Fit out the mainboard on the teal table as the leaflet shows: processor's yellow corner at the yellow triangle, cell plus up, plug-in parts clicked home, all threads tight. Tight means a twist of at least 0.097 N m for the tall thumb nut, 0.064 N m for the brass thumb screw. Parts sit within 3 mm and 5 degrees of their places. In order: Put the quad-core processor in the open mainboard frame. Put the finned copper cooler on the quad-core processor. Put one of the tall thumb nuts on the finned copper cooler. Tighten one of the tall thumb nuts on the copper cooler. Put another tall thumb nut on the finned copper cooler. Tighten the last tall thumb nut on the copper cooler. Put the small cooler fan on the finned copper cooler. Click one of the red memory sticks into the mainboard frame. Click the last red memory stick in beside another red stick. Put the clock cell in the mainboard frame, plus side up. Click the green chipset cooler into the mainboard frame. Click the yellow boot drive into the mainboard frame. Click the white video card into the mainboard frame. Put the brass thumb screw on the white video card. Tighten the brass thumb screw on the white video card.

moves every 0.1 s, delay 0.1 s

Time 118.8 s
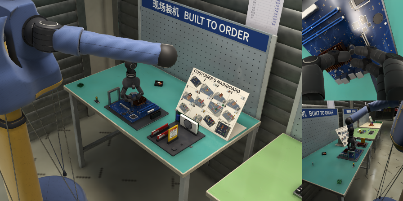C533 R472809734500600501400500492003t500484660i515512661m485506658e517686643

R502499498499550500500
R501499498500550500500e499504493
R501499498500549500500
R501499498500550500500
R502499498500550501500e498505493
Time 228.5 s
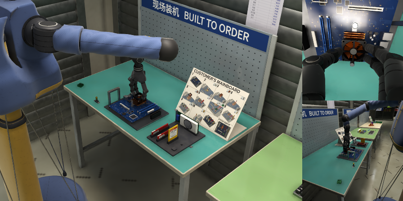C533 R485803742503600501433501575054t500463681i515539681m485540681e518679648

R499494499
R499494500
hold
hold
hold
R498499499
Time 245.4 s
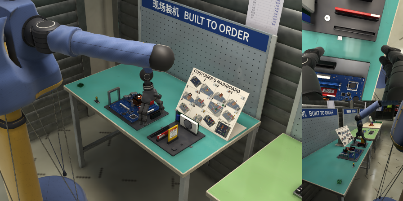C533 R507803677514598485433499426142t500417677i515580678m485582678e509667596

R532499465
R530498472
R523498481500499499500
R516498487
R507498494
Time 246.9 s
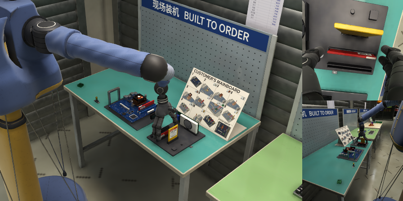C533 R525812658514598484431498427141t500417677i515580678m485581678e502670582

hold
hold
hold
Rt500508500i500493500m500492500
Rt500511500i500489500m500488500
Rt500510500i500489500m500488500
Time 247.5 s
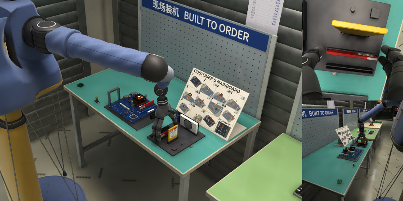C533 R525814658514598484431498427137t500419677i515579679m485579678e502670582

Rt500501500i500489499m500501500
Rt500494500i500489499
Ri500489500
Rt500496500i500487500
Rt500507501i500499501m500496501
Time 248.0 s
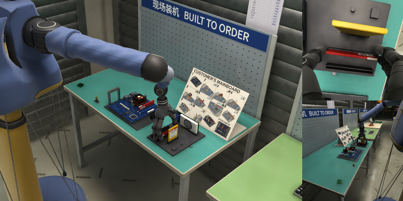C533 R525814658514598484431498427126t500420677i515561678m485576678e502670582

Rt500513501i500498500m500492501
Rt500511500i500495500m500493500
Rt500501500i500496500m500501500
Rt500502500i500499500m500499500
Rt500506501i500499500m500495501
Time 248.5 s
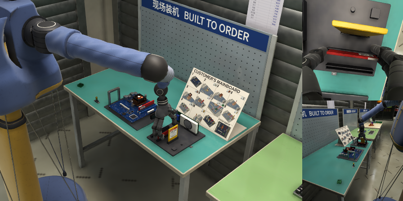C533 R525814658514598484431498427116t500426676i515553678m485575678e502670582

Rt500511501i500496500m500491502
Rt500513501i500494500m500489502
hold
Rt500514501i500494500m500486502
Rt500513501
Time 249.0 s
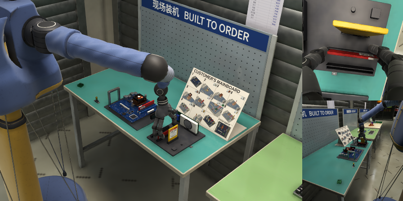C533 R525814658514598484431498427111t500428677i515548678m485576678e502670582

hold
hold
R497489500t500515501i500498499m500484502
R496480503t500523501i500492499m500478502e499494497
R492480515t500526501i500491499m500475502e505494509
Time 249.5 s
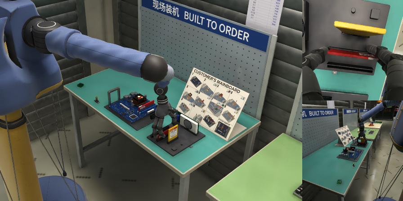C533 R525812659514598484431498427108t500429676i515543678m485576678e502670582

R487485529t500528499i500490498m500472501e513495525
R483488543t500526500m500469502
R481489550t500524499m500466502
R479491555t500522500i500499500
R477492555e520497555
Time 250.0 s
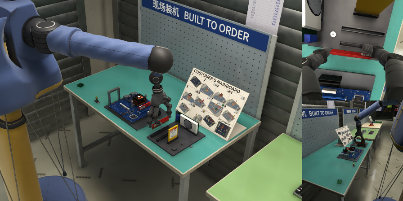C533 R518805678514598484431498427100t500434677i515532676m485580676e508667596

R477492556e517497559
R478493555500499500500e514499557
R478496554e511502556
R478498553e508504556
R481501545e505504548
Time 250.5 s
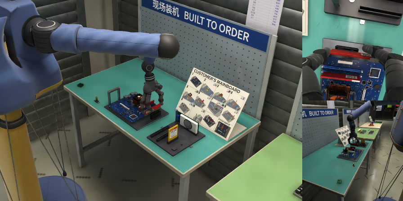C533 R507803708515598484432498427100t500434677i515532676m485580676e517666628

R485503537e503504538
R489506526501500500500e501505527
R492508515
R496504507
hold
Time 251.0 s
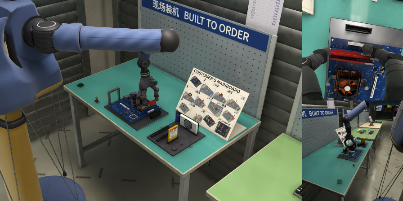C533 R501806723515598484432498427100t500434677i515532676m485580676e519668648

hold
hold
R499500500502500502500
R501502500506500505500
R502503499508500506500
R501502499506500504500
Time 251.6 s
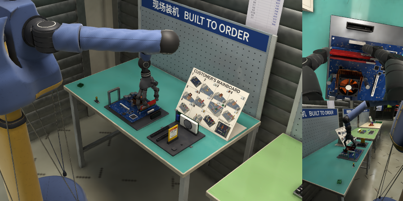C533 R501807724511599488432499427100t500434677i515532676m485580676e518669644

R500502500
R499502502
R498502501
R498502500m500464503
R498503499
